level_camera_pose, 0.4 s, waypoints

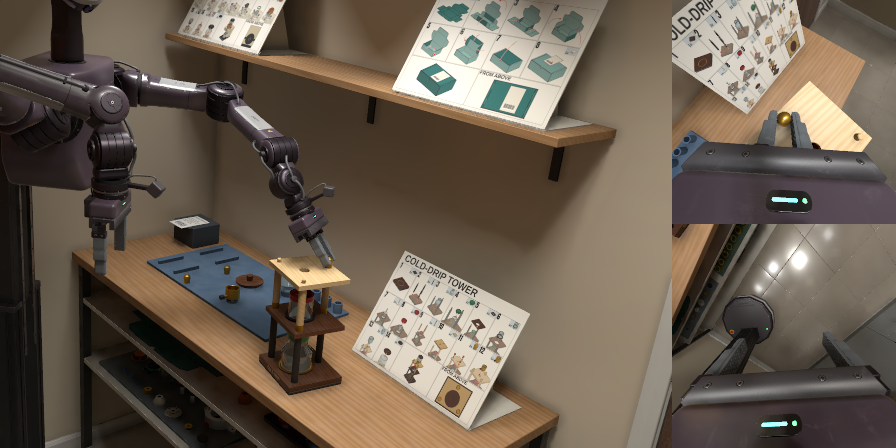R -371 582 1356, 0 100 0, -3 0 -100, 110. L 49 696 1718, 56 80 -21, -34 -1 -94, 19. Base. Camera 997, 3 33 94, 100 -10 0
R407646589500600500497500400110 L512674679556580479466499406019 B500500500

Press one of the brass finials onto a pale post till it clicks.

R407645589500600500497500400110 L512674680554582480465500406035 B500499500
